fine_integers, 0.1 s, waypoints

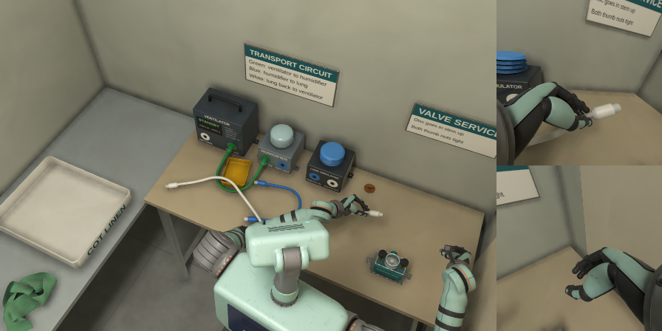R 512 -323 202, 45 61 -66, 70 -70 -17, 23, tips 13 22 104, 20 57 106, 5 57 105. L 563 -27 114, 27 -78 -56, -95 -31 -3, 6, tips 13 -26 106, 20 -45 106, 6 -46 106. Base. Camera -387 -198 1569, 49 35 -80, 55 -83 -3
51181,-32315,20186,-23502,-8660,-9529,2262,1272,2169,10448,1960,5705,10559,522,5678,10532,56340,-2741,11422,19239,-14177,10396,635,1285,-2639,10579,2026,-4464,10599,607,-4604,10616,0,0,0

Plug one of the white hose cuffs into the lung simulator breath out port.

51185,-32370,20173,-23450,-8697,-9573,2254,1293,2183,10466,1959,5723,10563,521,5695,10538,56067,-220,11766,20684,-11567,10419,0,1382,-4516,9962,1820,-3710,10295,487,-3795,10199,-11,-30,-11
